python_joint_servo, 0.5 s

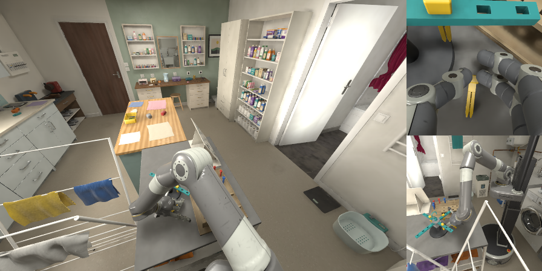R joints -42 56 29 102 -100 79 -146, 441 396 904, 55 -34 -77, -46 -88 6, 5, tips 0 -15 176, 30 12 178, 0 13 178, -30 125 157. Torso joints 852. Base. Camera 27 170 1738, 80 12 -58, 14 -99 0
arm.servo_j([-0.734, 0.983, 0.507, 1.772, -1.742, 1.380, -2.543])
arm.gripper.move(0.005)
arm.move_thumb(0.000, -0.015, 0.176)
arm.move_index(0.030, 0.012, 0.178)
arm.move_middle(0.000, 0.013, 0.178)
arm.move_ring(-0.030, 0.125, 0.157)
torso.move(0.852)
base.move(0.000, 0.000, 0.000)

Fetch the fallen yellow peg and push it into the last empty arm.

arm.servo_j([-0.737, 0.998, 0.501, 1.767, -1.750, 1.372, -2.532])
arm.move_thumb(0.000, -0.016, 0.176)
arm.move_index(0.030, 0.012, 0.179)
arm.move_middle(0.000, 0.014, 0.179)
